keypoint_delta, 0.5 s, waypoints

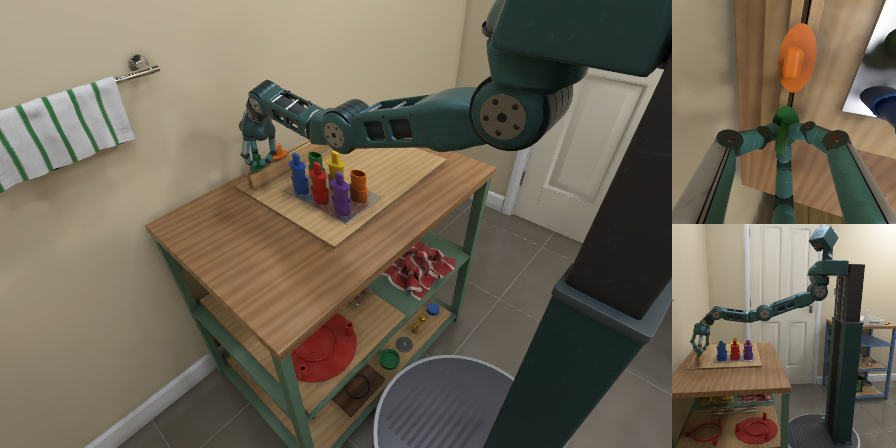R -267 581 989, -20 98 6, 40 14 -90, 12, tips 0 -14 152, 12 7 152, -12 7 152. Base. Camera 679, -4 65 76, 100 6 0

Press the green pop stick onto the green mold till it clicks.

R504441498508502494497499514t500510495i488493493m511493494 B500500500
